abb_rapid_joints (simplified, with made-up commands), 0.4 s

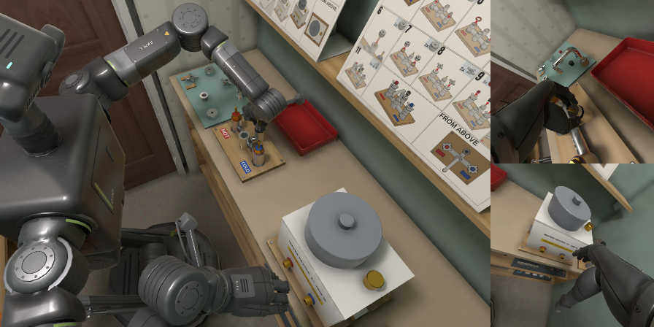R joints 88 82 -59 138 -102 86 -125, 363 -294 236, 0 0 -100, 100 0 0, 96, tips 15 -12 123, 21 106 124, 4 106 125, -13 107 122, -28 104 102. L joints 109 28 -120 90 88 -102 156, 495 247 96, 0 0 -100, 15 -99 0, 22, tips 14 -29 124, 23 -66 125, 6 -66 125, -10 -43 56, -22 -42 51. Torso joints 258. Base. Camera 347 -406 834, 8 56 -82, 99 -17 -2
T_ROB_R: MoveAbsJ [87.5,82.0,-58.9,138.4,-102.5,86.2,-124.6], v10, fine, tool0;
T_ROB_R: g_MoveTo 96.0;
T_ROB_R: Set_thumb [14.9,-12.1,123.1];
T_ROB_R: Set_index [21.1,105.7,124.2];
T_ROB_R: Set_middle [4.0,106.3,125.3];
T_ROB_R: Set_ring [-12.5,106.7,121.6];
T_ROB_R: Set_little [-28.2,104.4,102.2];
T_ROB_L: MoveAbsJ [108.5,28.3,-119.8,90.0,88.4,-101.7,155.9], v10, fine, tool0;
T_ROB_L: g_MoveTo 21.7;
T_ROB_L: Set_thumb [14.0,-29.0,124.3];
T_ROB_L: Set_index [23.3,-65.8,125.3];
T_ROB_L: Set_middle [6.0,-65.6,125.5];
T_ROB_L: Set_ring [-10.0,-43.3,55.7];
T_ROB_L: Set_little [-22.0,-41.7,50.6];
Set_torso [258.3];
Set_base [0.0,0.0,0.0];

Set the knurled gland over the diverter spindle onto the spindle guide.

T_ROB_R: Set_thumb [14.9,-12.0,123.1];
T_ROB_L: MoveAbsJ [108.4,28.3,-119.7,90.1,88.4,-101.7,156.2], v10, fine, tool0;
T_ROB_L: g_MoveTo 7.1;
T_ROB_L: Set_thumb [16.1,-46.0,119.3];
T_ROB_L: Set_index [21.5,-55.7,122.4];
T_ROB_L: Set_middle [5.7,-57.3,122.4];
T_ROB_L: Set_ring [-10.1,-43.5,55.6];
T_ROB_L: Set_little [-21.3,-41.7,51.4];
